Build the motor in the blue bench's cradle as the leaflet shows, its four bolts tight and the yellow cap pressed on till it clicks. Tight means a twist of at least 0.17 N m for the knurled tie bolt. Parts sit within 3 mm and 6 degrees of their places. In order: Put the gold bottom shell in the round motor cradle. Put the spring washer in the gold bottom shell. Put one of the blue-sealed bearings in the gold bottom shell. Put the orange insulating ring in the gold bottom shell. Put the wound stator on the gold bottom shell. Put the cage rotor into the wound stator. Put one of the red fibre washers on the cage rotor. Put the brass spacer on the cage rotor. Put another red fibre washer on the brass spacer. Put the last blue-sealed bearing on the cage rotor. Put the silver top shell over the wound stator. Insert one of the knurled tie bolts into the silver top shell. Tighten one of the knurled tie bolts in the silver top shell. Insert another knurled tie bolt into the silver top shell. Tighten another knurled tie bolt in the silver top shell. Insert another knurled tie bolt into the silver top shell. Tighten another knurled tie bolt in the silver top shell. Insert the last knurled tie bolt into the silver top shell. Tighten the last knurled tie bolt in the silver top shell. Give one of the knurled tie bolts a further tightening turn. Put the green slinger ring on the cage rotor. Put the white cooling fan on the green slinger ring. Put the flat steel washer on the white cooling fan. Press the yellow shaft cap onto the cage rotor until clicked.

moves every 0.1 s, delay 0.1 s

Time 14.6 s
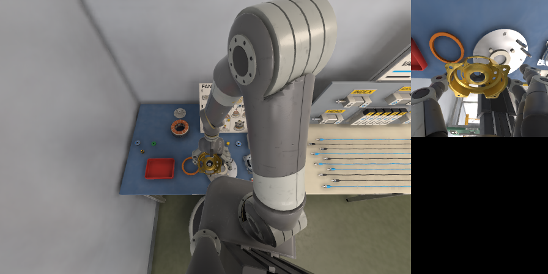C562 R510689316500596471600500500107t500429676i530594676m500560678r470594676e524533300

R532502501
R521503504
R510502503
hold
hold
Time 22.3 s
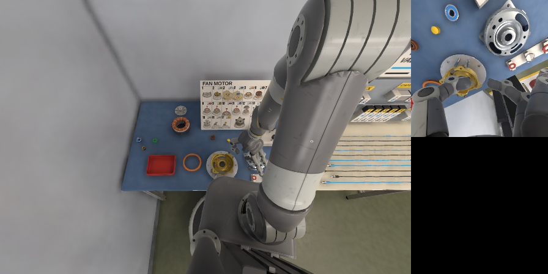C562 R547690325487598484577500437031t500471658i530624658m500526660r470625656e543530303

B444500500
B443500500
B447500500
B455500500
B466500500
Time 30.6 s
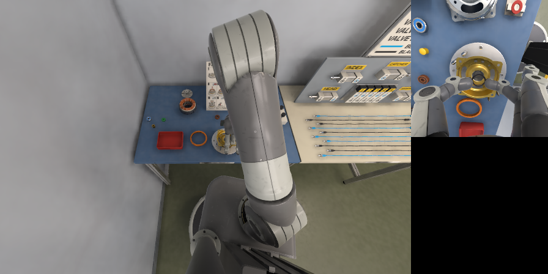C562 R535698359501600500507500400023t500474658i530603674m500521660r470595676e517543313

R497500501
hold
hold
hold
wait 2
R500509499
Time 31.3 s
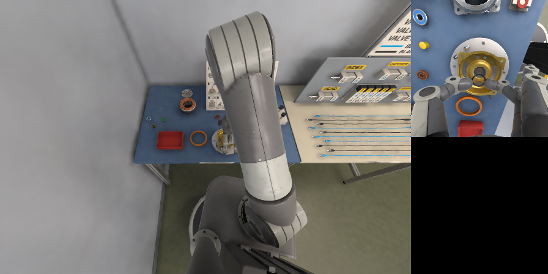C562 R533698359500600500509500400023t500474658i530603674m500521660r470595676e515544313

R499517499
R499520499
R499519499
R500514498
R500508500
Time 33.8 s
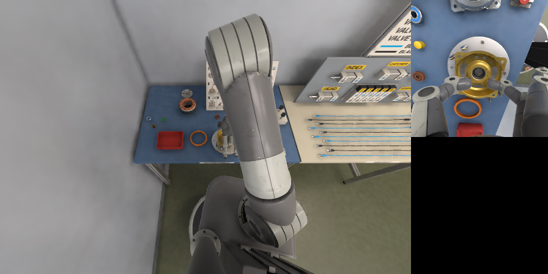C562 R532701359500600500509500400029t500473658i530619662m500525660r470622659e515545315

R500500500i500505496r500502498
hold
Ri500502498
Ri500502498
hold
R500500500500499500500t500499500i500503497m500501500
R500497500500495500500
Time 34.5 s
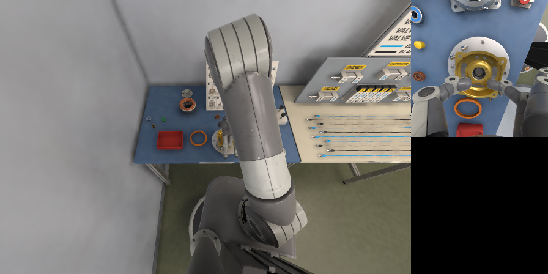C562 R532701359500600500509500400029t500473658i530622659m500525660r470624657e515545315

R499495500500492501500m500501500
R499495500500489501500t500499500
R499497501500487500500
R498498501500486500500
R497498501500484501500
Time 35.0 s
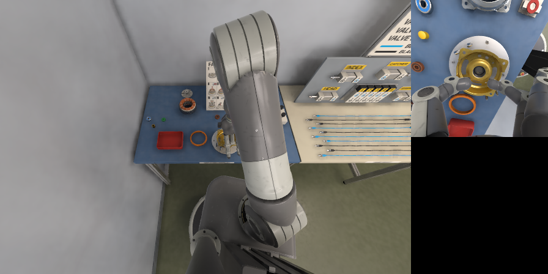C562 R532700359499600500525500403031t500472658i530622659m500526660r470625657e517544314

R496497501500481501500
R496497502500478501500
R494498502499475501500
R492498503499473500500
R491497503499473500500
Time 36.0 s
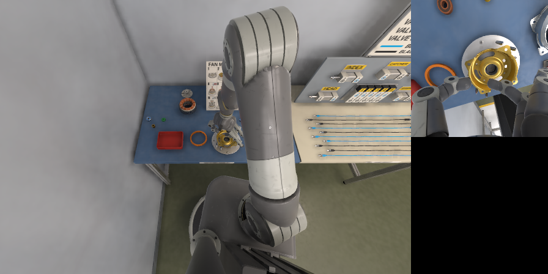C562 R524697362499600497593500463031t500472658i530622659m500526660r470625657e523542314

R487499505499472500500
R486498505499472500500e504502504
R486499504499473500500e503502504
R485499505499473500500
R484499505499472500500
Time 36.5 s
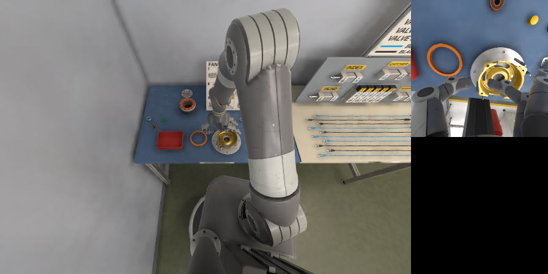C562 R516697364501600495599500516031t500472658i530622659m500526660r470625657e524543316

R483499506499472500500
R483499505499473500500
R483499506499473500500
R482499506499472499500
R482499506500472499500
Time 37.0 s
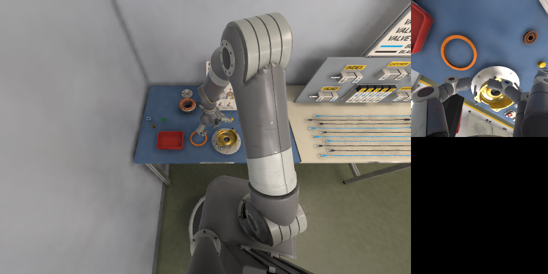C562 R507696367504600494576500564031t500472658i530622659m500526660r470625657e522546318

R481499506500473500500
R481500505499473500500
R482500506500472499500
R480500506500472499500
R480499506500473499500
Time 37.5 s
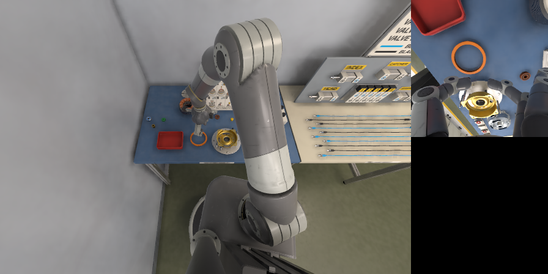C562 R498696370508600496537500593031t500472658i530622659m500526660r470625657e519548320

R480499506500473499500
R480500507500472499500
R480500506500472499500
R479499506501473500500
R479500506501473500500
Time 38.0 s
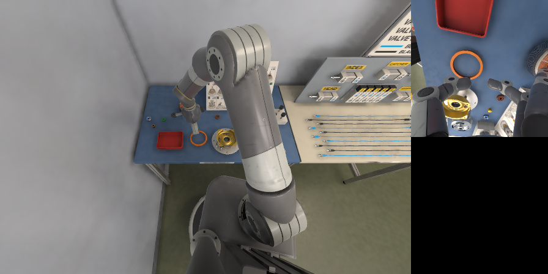C562 R487696374511599501484500599031t500472658i530622659m500526660r470625657e516551322

R479500507501472499500
R479500507501472499500
R478499507501473500500
R479500506500473500500
R478500507501472499500
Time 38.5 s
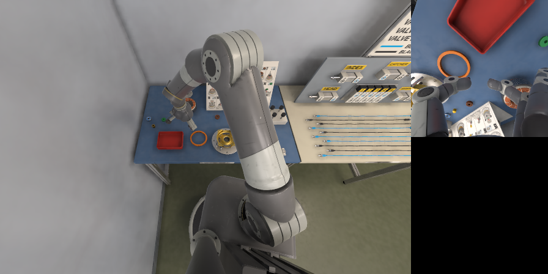C562 R474696378509599508432500573031t500472658i530622659m500526660r470625657e514554324

R478500507501472499500
R478500507501473500500
R479500507501473501500
R479500508501473500500
R478500508501472500500
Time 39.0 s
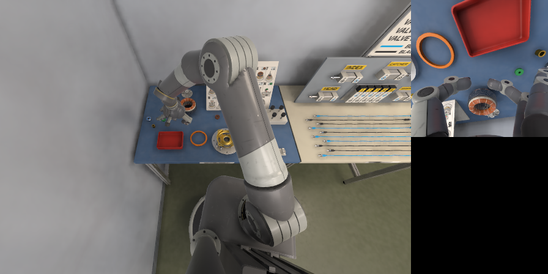C562 R461696382504599513404500528031t500472658i530622659m500526660r470625657e513559327

R477500507501472501500
R478500507502473501500
R478500508502472501500
R477500508501472501500
R477500509501472501500
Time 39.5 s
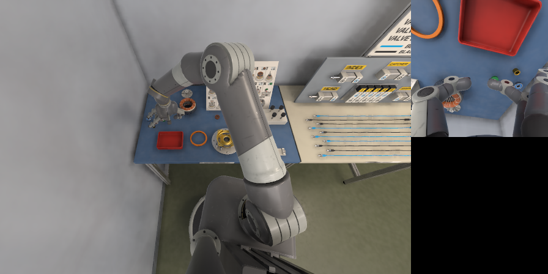C562 R449696386496599515403500474031t500472658i530622659m500526660r470625657e514565332

R478501508501473501500
R478501507501473501500
R477500508501472501500
R477500509501472501500
R478501509501472501500
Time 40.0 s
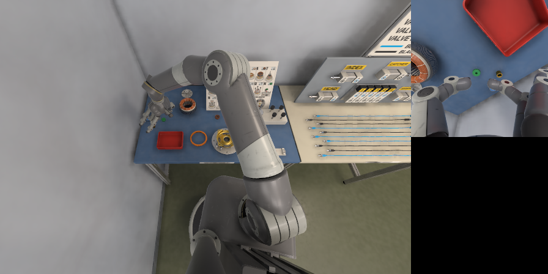C562 R436696390488599512430500428031t500472658i530622659m500526660r470625657e514574338

R478502508501473501500
R477502508501473501500
R476502508500472502500
R476502509500473502500
R472504510501479501500
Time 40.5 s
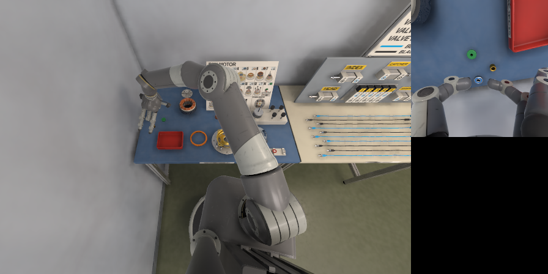C562 R424697394482598505471500404031t500472658i530622659m500526660r470625657e511589342

R468506510501486501500
R474511507500493500500
R485514505
R494509503
hold
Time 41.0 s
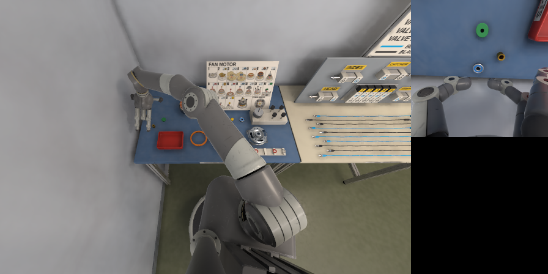C562 R410702399481598499500499400031t500472658i530622659m500526660r470625657e497607339

hold
R500499500501500501500
hold
hold
R500500500
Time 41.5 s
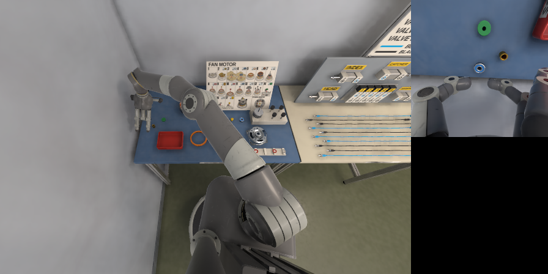C562 R409702399480598500500500400031t500472658i530622659m500526660r470625657e496607339

hold
hold
R499510500
R498521500
R497528500
R497527500
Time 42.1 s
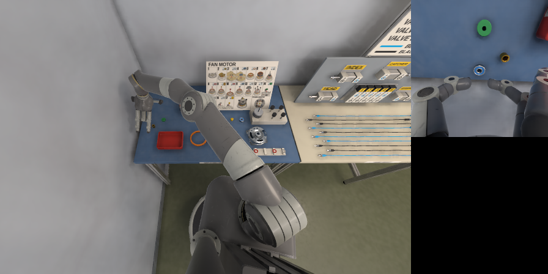C562 R408707399480598500500500400031t500472658i530622659m500526660r470625657e495611338

R499520500
R499512500
R500505501
hold
Ri500502498
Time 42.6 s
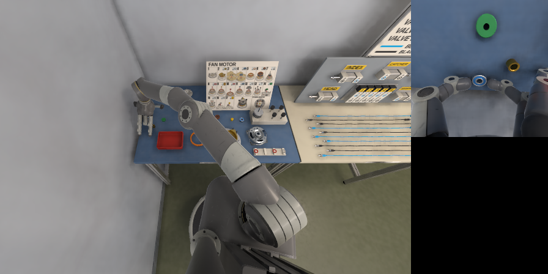C562 R408716399480598500500500400031t500472658i530622659m500526660r470625657e492619337

hold
Ri500504496
Ri500503497
Ri500504496
hold
Rt500504500m500495500
Rt500505500i500503497
Rm500495500
Rt500503500m500496499
Rt500498500m500499499
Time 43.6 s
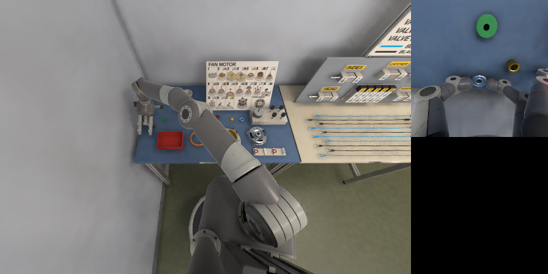C562 R408716399480598500500500400023t500475658i530622660m500522660r470625657e492619337

Rt500500499i500502498m500496498r500498502
Rt500501499i500499501m500495498r500493506
Rt500503499i500497503m500495498r500493506
Ri500495504m500494498r500492506
Rt500504498i500493505m500494498r500492506
Rt500505498i500492506m500493498r500492506
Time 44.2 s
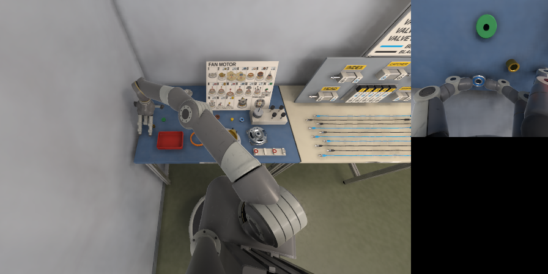C562 R408716399480598500500500400022t500474658i530621661m500520659r470619662e492619337

Rt500506498i500492506m500492497r500492505
Ri500492506r500492505
Rr500492505
Ri500492506r500492505
R500499501r500492504
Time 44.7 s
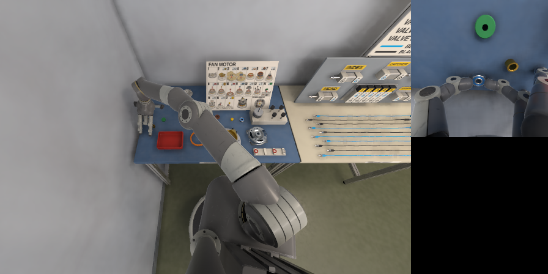C562 R408716399480598499500499400021t500475658i530617663m500520660r470605671e492619337

R503490500
R507480498i500492506r500496502
R514475493i500492505r500497501e527462514
R521476487500501500500
R526478484i500498501r500498501
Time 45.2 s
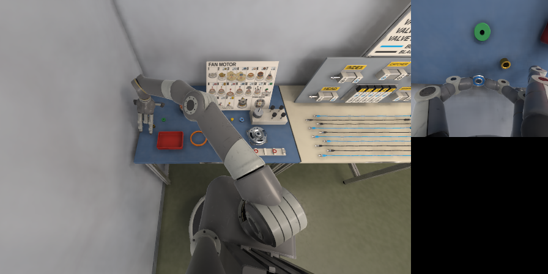C562 R411709397480598500500500400021t500475658i530609670m500520660r470597676e499609340

R532480481i500497502
R539482478499501500500i500496502
R544485477
R547487477
R549489477499501499500i500498501
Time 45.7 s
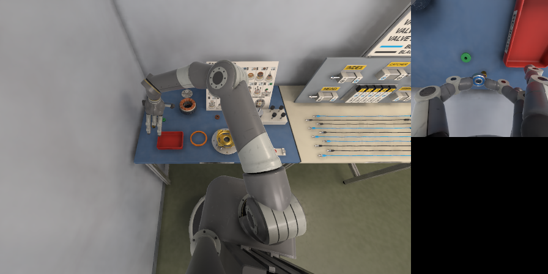C562 R427700388479598501498501400021t500475658i530602673m500520660r470595676e520584344

R549491478i500497501
R550493480
R551494481e540477491
R551495482499501500500i500496501
R551496483
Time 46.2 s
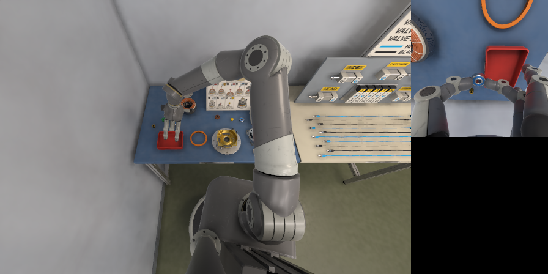C562 R454695377480598502497501400021t500475658i530598675m500520660r470595677e542567339

R551497484
R551498485499501499500
R552498486
R552499486499501500500
R553500487
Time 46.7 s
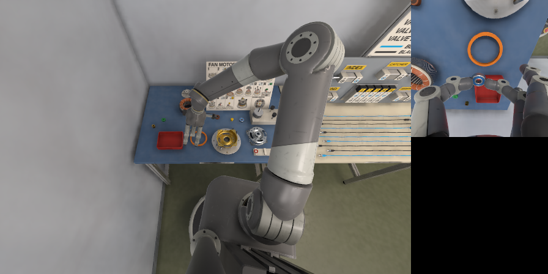C562 R486693367480598502495501400021t500475658i530594676m500520660r470595677e561556330

R553501489
R553502490499501499500
R553503492
R551505494499501500500
R548507495
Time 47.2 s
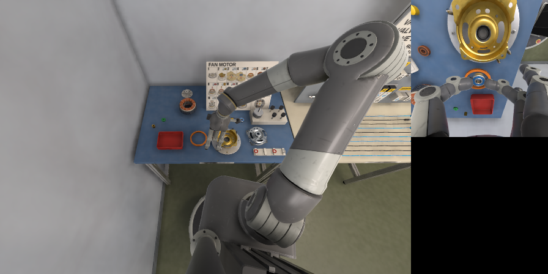C562 R515693361480598502493500400021t500475658i530594676m500520660r470595677e580551320

R537507496500501500500
R525507498500501499500
R512504499
R504501500
hold
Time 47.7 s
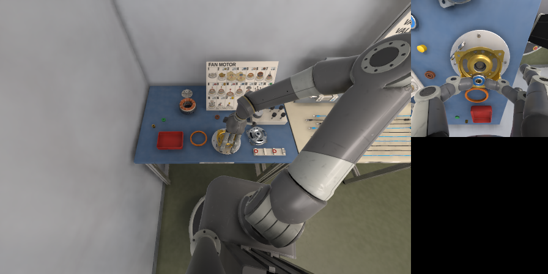C562 R532697359480598502492500400021t500475658i530594676m500520660r470595677e590552314

hold
hold
hold
hold
R500509499
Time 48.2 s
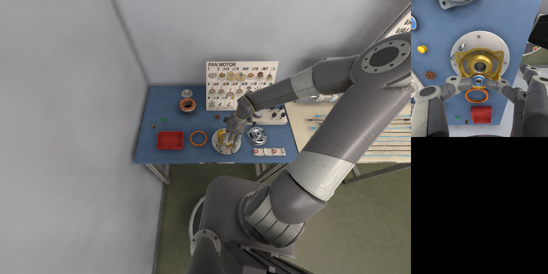C562 R532697359480598502492500400021t500475658i530594676m500520660r470595677e590552314

R500518499
R500522499
R500520499499500500500
R501515499
R500509500
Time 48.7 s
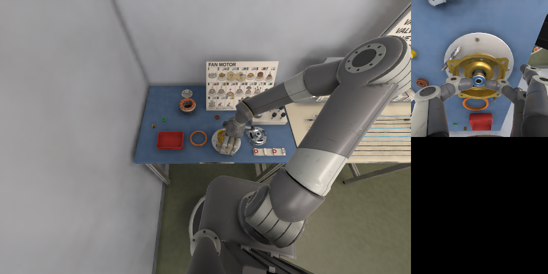C562 R532706359480598500492499400021t500475658i530594676m500520660r470595677e589557320

R500505500
R500504499
hold
hold
hold
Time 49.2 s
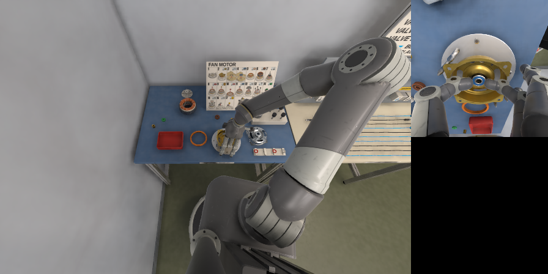C562 R533709359480598501492499400021t500475658i530594676m500520660r470595677e588559322

hold
hold
R500501500
R500503500
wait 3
Rt500503499m500495498
Rt500500501m500499500
Rt500498500m500502500
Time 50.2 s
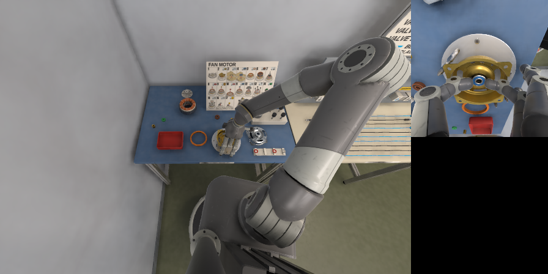C562 R533709359480598501492499400021t500475658i530594676m500520661r470595677e588559323

Rt500497500m500503500
Rt500496500m500504500
Ri500502499m500505501r500502499
Rt500496501m500505501
hold
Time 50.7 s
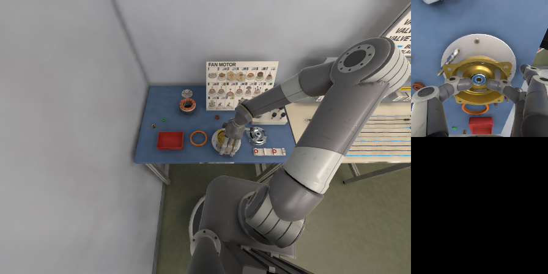C562 R533709359480598501492499400026t500473657i530594676m500522660r470595676e588559323

R500497500t500497501
R500490500t500497501m500503501
R500484500t500499500i500504498m500501500r500504498
R501483499t500502500i500514493m500499500r500515491
R500487500i500522488r500519489
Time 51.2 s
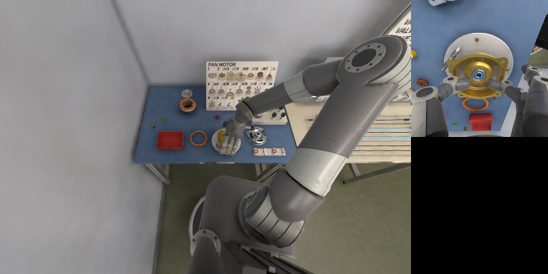C562 R533704359480598501492499400033t500470658i530598674m500526661r470598675e589557320

R500495500500500500500i500519488r500519488
R500499500i500513490r500513490
R500500500t500501500i500505496r500508493
Ri500508493r500506495
hold
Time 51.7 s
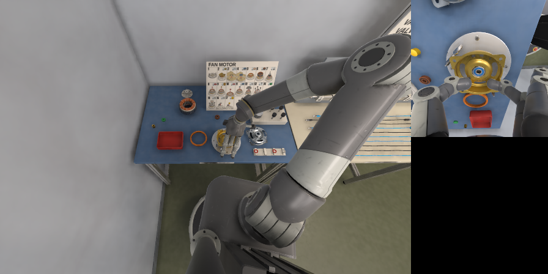C562 R533702359480598501492499400030t500472658i530618663m500525660r470622659e589555318

hold
R489494499500500498500t500505500m500495500
R477488497500499495500
R462488494500498493500m500495500
R451492492500499492500t500500499m500498499
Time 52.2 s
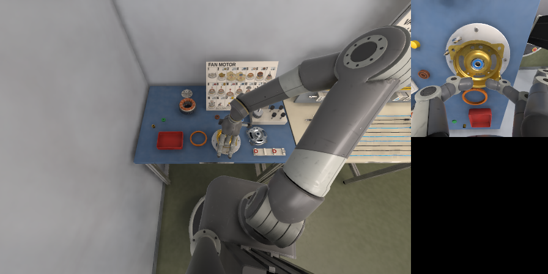C562 R526699358485599501493500400022t500476658i530621660m500521660r470625657e583552318

R446497492499499492500t500503498i500501499m500492496r500497502
R445501492499498493500t500499500i500503497m500498499r500500499
R448507492500498494500t500503499i500501499m500494498r500499501
R453511493500499495500t500501501i500505496m500504502r500503498
R466514495500500497500
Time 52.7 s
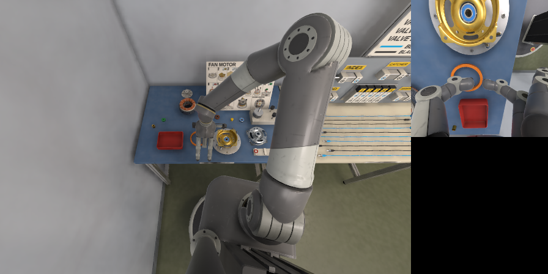C562 R500699354497600500495500400015t500477657i530620661m500516658r470624658e554550327

R481514497m500504502
R493509499
hold
hold
hold
hold
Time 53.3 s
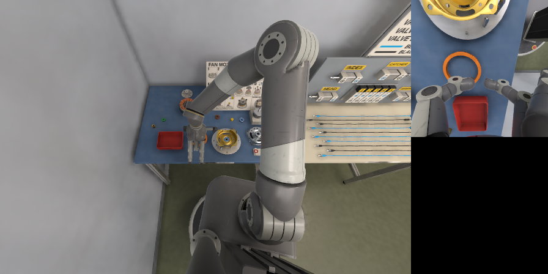C562 R490704352500600500495500400018t500478658i530625657m500519660r470624658e544555331

hold
hold
R500510499
R500521499
R499526500
R499526500e491518512
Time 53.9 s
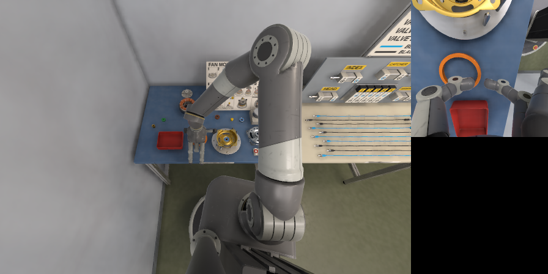C562 R490710352500600499495499400018t500478658i530625657m500519660r470624658e542558333

R500520500e493514509
R501512500e495509505
R500505499
hold
hold
